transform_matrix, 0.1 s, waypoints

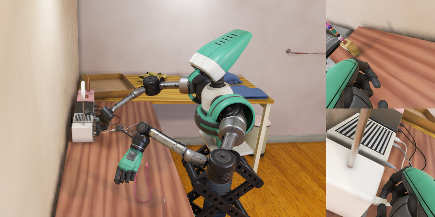R 622 -287 30, 23 -6 -97, -4 -100 5, 0, tips 15 37 105, 19 58 107, 7 45 63, -10 43 57, -22 42 51. L 523 314 136, 15 -8 -99, -50 -86 -1, 12, tips 17 -28 107, 18 -66 108, 6 -43 74, -10 -41 66, -22 -39 59. Base. Camera 606 1370 893, -19 -90 -38, -98 18 7
right matrix: 0.973 -0.038 0.229 0.622 -0.025 -0.998 -0.059 -0.287 0.231 0.052 -0.972 0.030; gripper: 0.000; thumb: 0.015 0.037 0.105; index: 0.019 0.058 0.107; middle: 0.007 0.045 0.063; ring: -0.010 0.043 0.057; little: -0.022 0.042 0.051
left matrix: 0.851 -0.502 0.151 0.523 -0.496 -0.865 -0.080 0.314 0.171 -0.007 -0.985 0.136; gripper: 0.012; thumb: 0.017 -0.028 0.107; index: 0.018 -0.066 0.108; middle: 0.006 -0.043 0.074; ring: -0.010 -0.041 0.066; little: -0.022 -0.039 0.059
base: 0.000 0.000 0.000

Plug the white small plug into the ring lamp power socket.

right matrix: 0.964 -0.089 0.251 0.635 -0.078 -0.995 -0.056 -0.285 0.254 0.034 -0.966 0.030; thumb: 0.022 0.062 0.088; index: 0.025 0.031 0.083; ring: -0.010 0.044 0.056
left matrix: 0.854 -0.497 0.154 0.525 -0.490 -0.868 -0.083 0.314 0.175 -0.005 -0.985 0.136; thumb: 0.017 -0.027 0.107; middle: 0.006 -0.044 0.074; little: -0.021 -0.039 0.059
